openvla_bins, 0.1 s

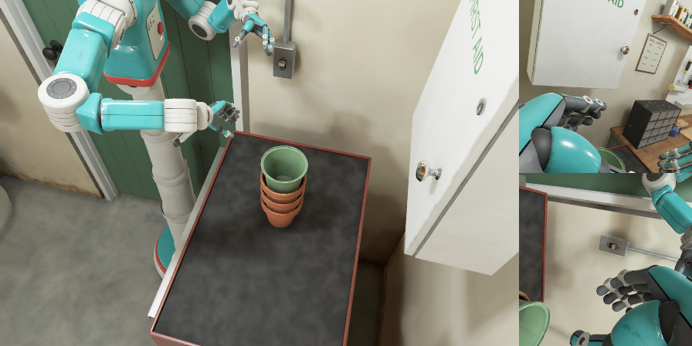R -63 -99 889, 65 45 61, -5 -78 62, 34, tips 10 9 82, 14 53 83, 3 53 83, -8 53 80, -19 55 72. L -20 -282 907, -33 89 -31, -91 -22 34, 63, tips 10 8 81, 14 -69 82, 3 -70 83, -8 -70 80, -19 -69 68. Camera 1015, 0 -60 -80

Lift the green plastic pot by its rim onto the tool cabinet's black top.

131 129 130 143 141 140 135 128 128 128 128 128 128 128 128 128 128 128 128 128 128 128 128 128 128 128 128 128 255 128 128 128 128 128 128 128 128 128 128 128 128 128 128 128
